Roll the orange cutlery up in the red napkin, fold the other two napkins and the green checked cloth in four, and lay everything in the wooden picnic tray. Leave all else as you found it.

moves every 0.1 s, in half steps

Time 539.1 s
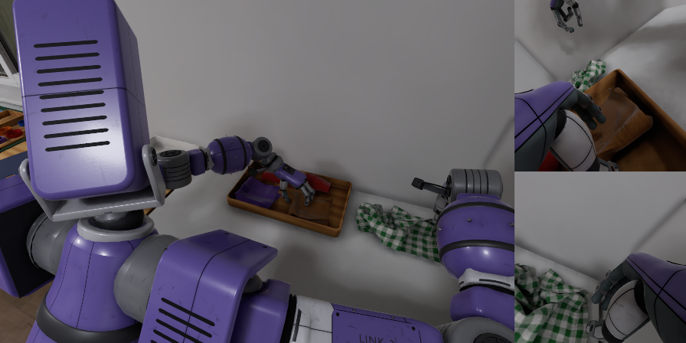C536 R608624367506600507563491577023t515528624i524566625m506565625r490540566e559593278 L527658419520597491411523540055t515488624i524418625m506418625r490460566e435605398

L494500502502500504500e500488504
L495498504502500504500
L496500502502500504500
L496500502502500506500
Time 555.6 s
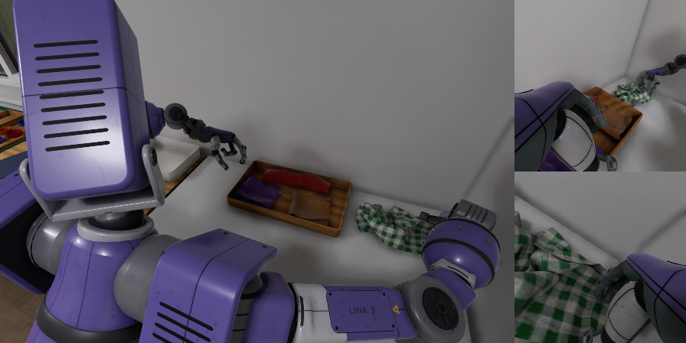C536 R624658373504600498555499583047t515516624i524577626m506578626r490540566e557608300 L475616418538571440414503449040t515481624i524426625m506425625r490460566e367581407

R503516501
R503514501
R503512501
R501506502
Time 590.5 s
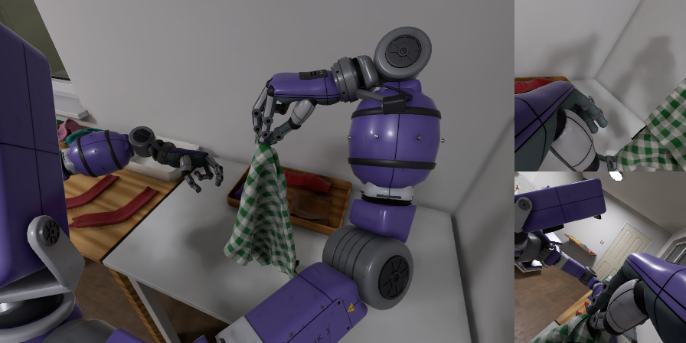C536 R498553349450587505414450510000t514537625i524548625m506549625r490543556e532581305 L461609386546544423414500449040t515481624i524426625m506426625r490460566e352594375

L510498498503506501500
L518496497503510501500t500495500i500505500m500505500
L526492494503514503500t500499500i500501500m500501500
L534490492505518502500t500494499i500504499m500503499r500500499
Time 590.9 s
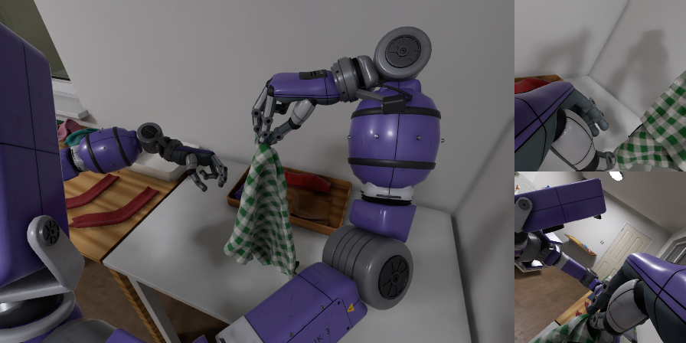C536 R498553349451587505414450510000t514537625i524548625m506549625r490543556e532581305 L465608385538546420410500457029t515475624i524431625m506431625r490460566e358593377

L541488489507522501500t500499500i500501500m500501500r499500500
L543488489508524503500t500494499i500504499m500503499r500500499
L545486488508524503500t500501500i500499500m500500501r500500501
L544488486507524501500
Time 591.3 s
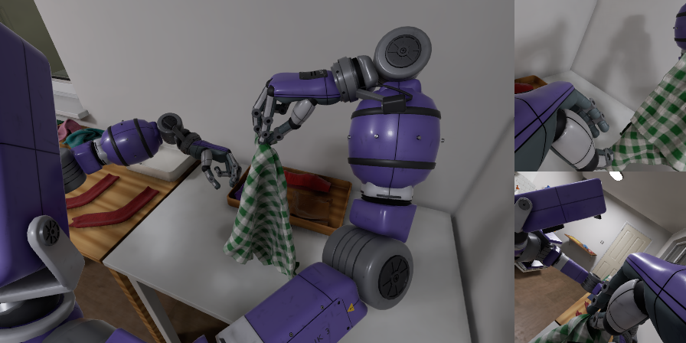C536 R498553349451587505414450510000t514537625i524548625m506549625r490543556e532581305 L473606382523551417404500473024t515472624i524434625m506433625r490460566e373592380

L543488484505524502500
L543488480507524501500
L542490476507522501500
L539494473507522501500
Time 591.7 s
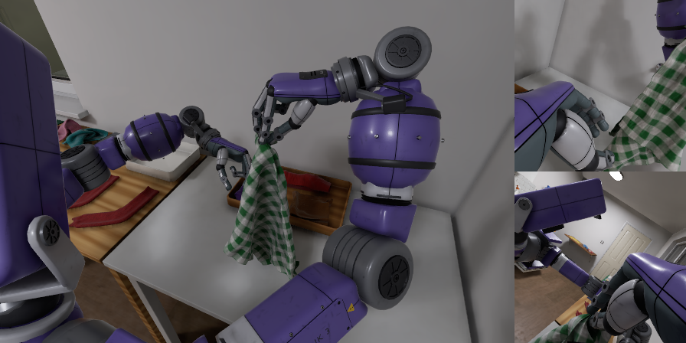C536 R498553349451587505414450510000t514537625i524548625m506549625r490543556e532581306 L482604377507555417400500491026t515474624i524432625m506432626r490460566e389589380

L536494472507522501500
L536494472506522500500
L536494472506520500500
L533496475506518500500
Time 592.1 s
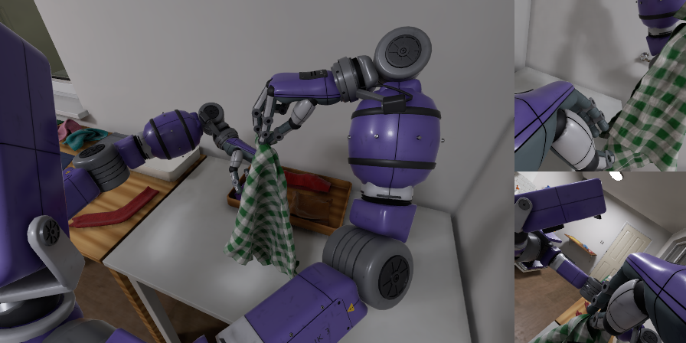C536 R498553349451587505414450510000t514537625i524548625m506549625r490543556e532581306 L489603371495559420400500507026t515474624i524432625m506432626r490460566e403587377

L527498478504516500500
L525502481502512499500
L521502483502508499500
L518504486502506499500
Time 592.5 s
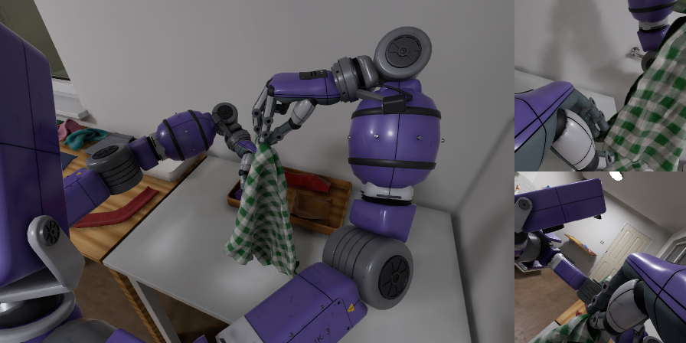C536 R498553349451587505414450510000t514537625i524548625m506549625r490543556e532581305 L494603367488561421401500515026t515474624i524432625m506432626r490460566e413586373

L516504487502504499500
L515504489502504499500
L511502491
L508500494500502500500
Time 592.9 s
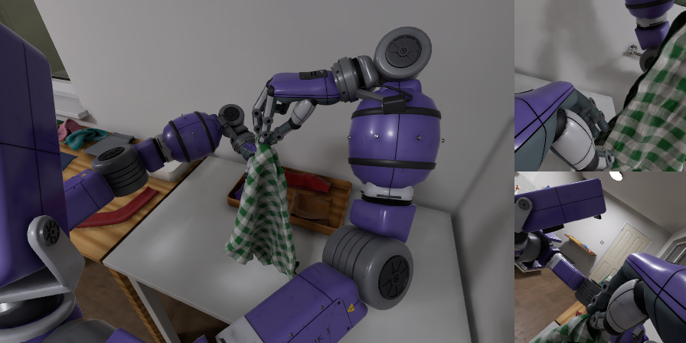C536 R498553349450587505414450510000t514537625i524548625m506549625r490543556e532581305 L496604365486561422402500518026t515474624i524432625m506432626r490460566e417585371

L505500496
hold
hold
hold
L500502500
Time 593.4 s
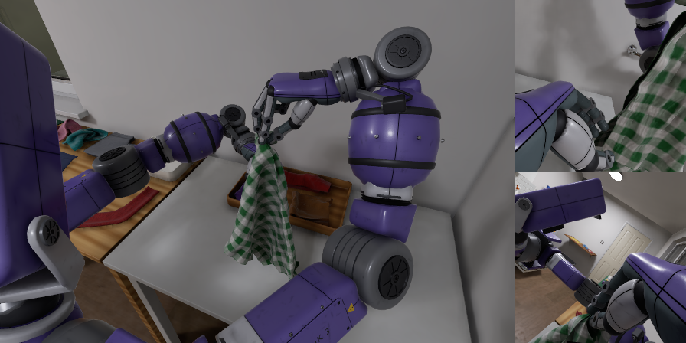C536 R498553349450587505414450510000t514537625i524548625m506549625r490543556e532581305 L497604365486561422402500518026t515474624i524432625m506432626r490460566e418585370

hold
L499504498
L500504494
L499506492
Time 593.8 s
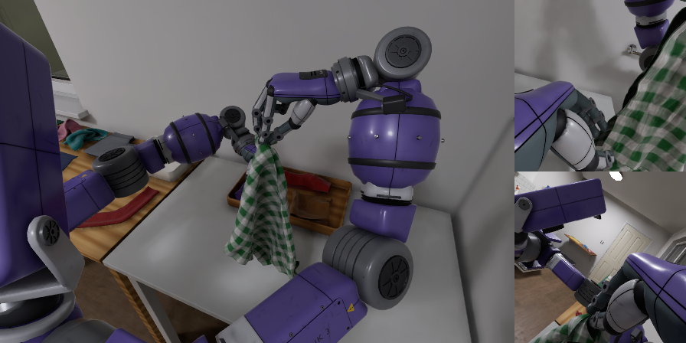C536 R498553349450587505414450510000t514537625i524548625m506549625r490543556e532581305 L497604364486561422402500518026t515474624i524432625m506432626r490460566e417586371

L499508492
L497508493
L497508493
L498508490
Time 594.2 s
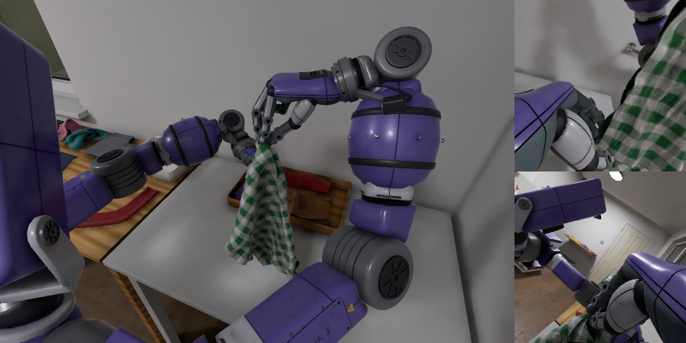C536 R498553349450587505414450510000t514537625i524548625m506549625r490543556e532581305 L496606362486561422402500518026t515474624i524432625m506432626r490460566e415588372

L498508490e492500506
L499508492
L499508492
L499508492
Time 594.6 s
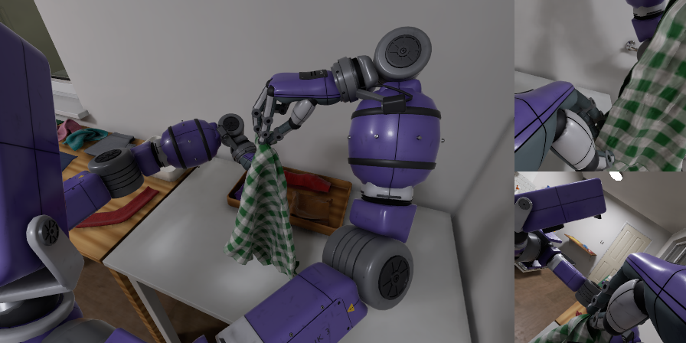C536 R498553349450587505414450510000t514537625i524548625m506549625r490543556e532581305 L496608360486561422402500518026t515474624i524432625m506432626r490460566e413588373

L498504494
L498504496
hold
hold
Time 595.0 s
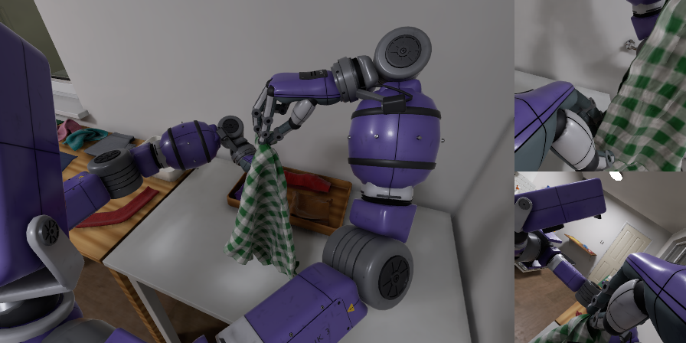C536 R498553349450587505414450510000t514537625i524548625m506549625r490543556e532581305 L496609359486561422402500518026t515474624i524432625m506432626r490460566e412589373

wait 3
L501500497
hold
L500500496
L501500497
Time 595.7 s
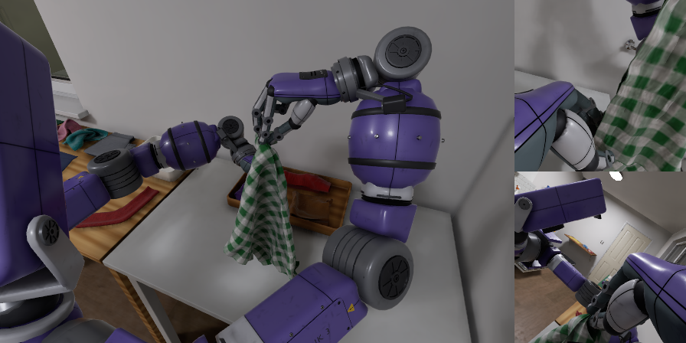C536 R498553349450587505414450510000t514537625i524548625m506549625r490543556e532581305 L496609359486561422402500518026t515474624i524432625m506432626r490460566e412589373

L501500497
L501500497
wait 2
Lt500497500i500504500m500506499
hold
